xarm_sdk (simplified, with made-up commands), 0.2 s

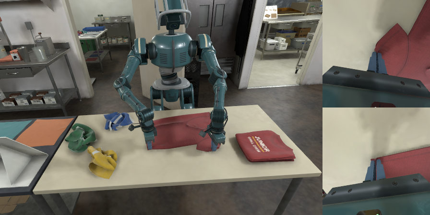R 579 -182 814, 1 0 -100, -99 -17 -1, 5. L 625 161 815, 0 1 -100, -99 -15 0, 3. Base. Camera 1312 -120 1524, -85 2 -53, 5 100 -5
right.set_servo_cartesian([578.8, -182.0, 814.5, -179.3, -0.1, -80.3])
right.set_gripper_position(38)
left.set_servo_cartesian([624.6, 160.5, 814.6, 180.0, 0.6, -81.1])
left.set_gripper_position(21)
base.move(0.0, 0.0, 0.0)

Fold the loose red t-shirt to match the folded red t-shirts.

right.set_servo_cartesian([573.4, -183.4, 810.5, -179.5, -0.2, -80.3])
right.set_gripper_position(42)
left.set_servo_cartesian([618.3, 160.7, 810.5, 179.6, 0.3, -81.2])
left.set_gripper_position(44)
base.move(-0.2, 0.0, 0.0)
